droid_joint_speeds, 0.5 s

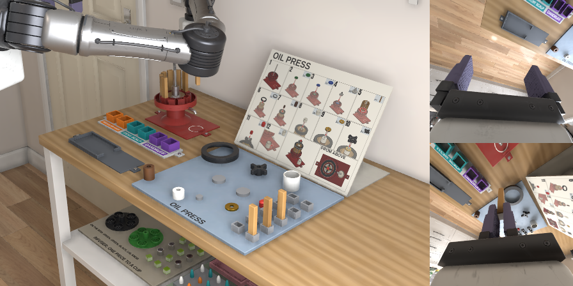R joints 68 57 -61 97 79 -101 -7, 535 -371 275, 0 0 -100, 68 -73 0, 11. L joints 98 13 -81 113 101 -97 94, 378 -30 387, 0 0 -100, -12 -99 0, 94. Torso joints 462. Base. Camera -989 -1202 837, 80 41 -44, 46 -89 1

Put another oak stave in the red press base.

[0.21, -0.64, -0.07, -0.72, -0.20, -0.06, 0.11, 1.00, 0.00, 0.00, 0.00, 0.00, 0.00, 0.00, 0.00, 0.00, 0.000, 0.000, 0.000, 0.000]
